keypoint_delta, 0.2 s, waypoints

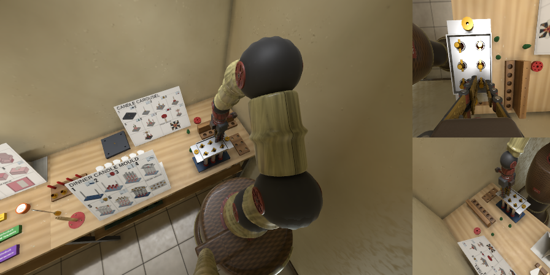R 66 823 478, 0 100 1, -43 -1 90, 21. Base. Camera 1842, 0 87 50, 100 0 0

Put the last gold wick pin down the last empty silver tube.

R460400450519500461481500539
